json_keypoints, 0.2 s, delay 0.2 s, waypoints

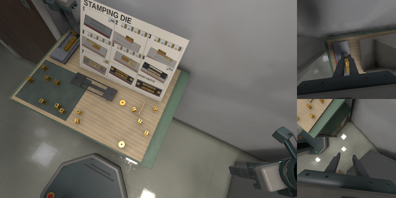R 511 -475 205, 0 1 -100, 61 -79 0, 50. L 752 360 90, 1 -12 -99, 5 -99 12, 15. Base. Camera 381 -155 717, 35 7 -94, 46 -88 10
{"right": {"points": [510.5, -475.8, 325.5, 489.4, -447.3, 205.6, 532.4, -502.6, 205.3]}, "left": {"points": [751.2, 374.2, 209.5, 753.0, 342.7, 92.4, 751.3, 377.4, 88.3]}, "base": [0.0, 0.0, 0.000]}

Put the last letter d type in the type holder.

{"right": {"points": [510.5, -475.7, 325.6, 489.1, -447.2, 205.8, 532.5, -502.2, 205.4]}, "left": {"points": [752.8, 373.2, 188.8, 754.1, 349.3, 70.8, 753.3, 369.2, 68.5]}, "base": [-0.2, 0.5, 0.000]}
